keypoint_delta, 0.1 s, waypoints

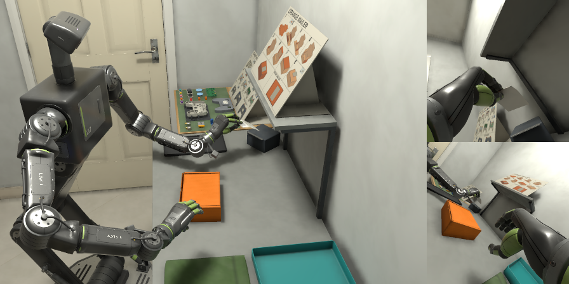R -92 932 1059, 39 71 59, 34 -71 62, 45, tips 15 17 124, 21 77 125, 4 77 125, -12 77 122, -27 79 109. L 102 903 1654, 82 18 53, -16 98 -10, 0, tips 15 -42 124, 22 -52 126, 4 -54 124, -12 -47 121, -28 -49 110. Base. Camera 1850, -1 52 86, 100 1 0

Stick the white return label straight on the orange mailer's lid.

R520488548481512477482542473t501509499i500496500m500498500r500496500l500496500 L449493459510500482510500481t501487495i499510496m500504498r500500501l500500500 B500500500
